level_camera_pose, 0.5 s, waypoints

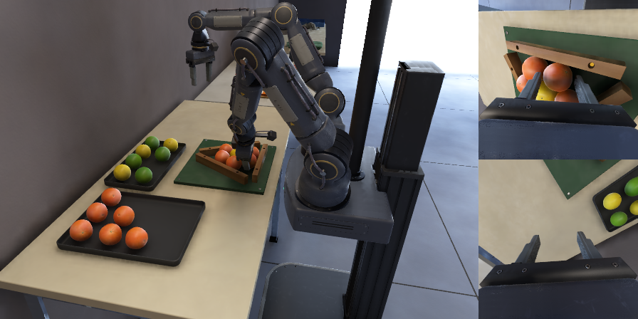R -148 397 1389, 0 100 0, -68 0 -73, 68. L 36 585 1083, 12 86 50, -18 52 -84, 60. Base. Camera 628, 0 48 88, 100 -1 0
R463599597500600500432500427068 L509646521512586550482552416060 B500500500

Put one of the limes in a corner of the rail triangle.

R456608583499600502450501414068 L496635511509590542481543412068
